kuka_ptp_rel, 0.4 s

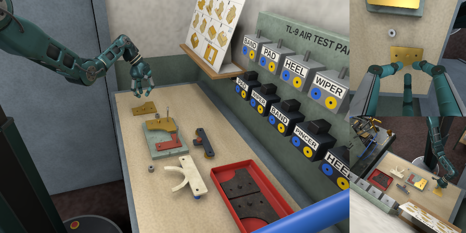R joints -72 38 63 -39 -90 -107, 306 473 115, 0 0 -100, -100 8 0, 25, tips 0 -21 152, 18 10 152, -18 10 152. Torso joints 790. Base. Camera 519 -482 655, -5 82 -57, 100 7 1

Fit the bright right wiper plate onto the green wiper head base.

PTP_REL {A1 0.00, A2 0.20, A3 1.04, A4 -0.01, A5 -0.97, A6 -0.78}
SET_torso({t1 -37.1})
